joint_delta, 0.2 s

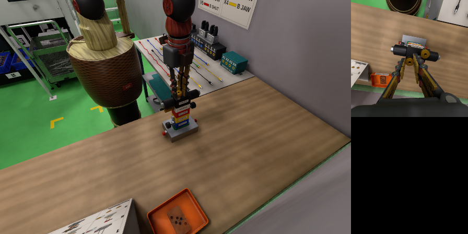R joints -2 13 33 88 0 45 5, 602 22 270, 1 0 -100, 6 100 0, 23. Torso joints 330. Base. Camera 937 -314 650, -48 46 -74, 69 72 0

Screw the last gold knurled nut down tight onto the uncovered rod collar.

R500501500499500499791491 B500500500
